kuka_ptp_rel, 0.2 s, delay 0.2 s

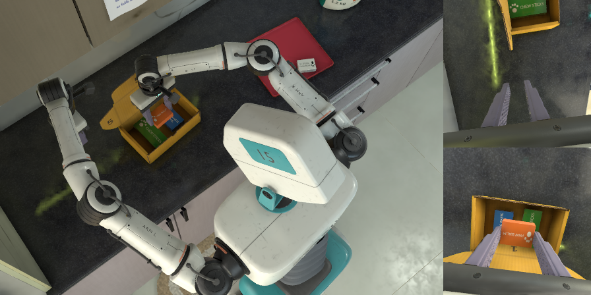R joints 106 3 -106 60 -69 86 -125, 540 -11 117, -1 -1 -100, 1 100 -1, 64. L joints 114 17 -119 44 -59 92 -69, 615 219 191, 0 1 -100, -100 1 0, 30. Torso joints 317. Base. Camera -130 371 1619, 28 -27 -92, -70 -71 0

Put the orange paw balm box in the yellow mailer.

R: PTP_REL {A1 -0.12, A2 -0.71, A3 0.09, A4 -0.97, A5 0.00, A6 0.21, A7 -0.19}
R: GRIP(61.8)
